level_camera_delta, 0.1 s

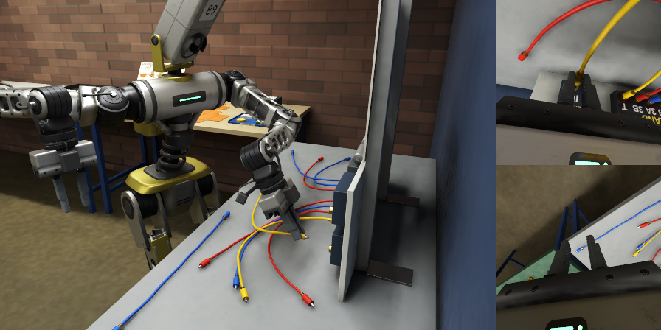R -361 362 708, 9 99 -10, 74 0 67, 28. L 112 487 785, 46 86 -20, 42 -1 91, 12. Base. Camera 569, -1 37 93, 100 1 0

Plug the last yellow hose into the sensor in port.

R500500500 L514515494500500500488 B500500500
